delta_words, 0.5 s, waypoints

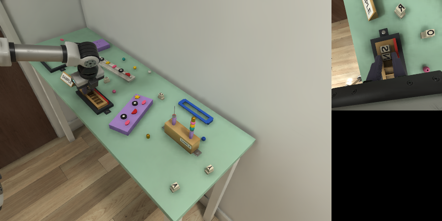R -311 588 702, -29 91 31, 73 0 68, 23. Base. Camera 629, 1 71 70, 100 -1 0

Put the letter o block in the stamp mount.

R right 1 up 16 away 4 tipnear 1 tipright 1 close 1 B500500500
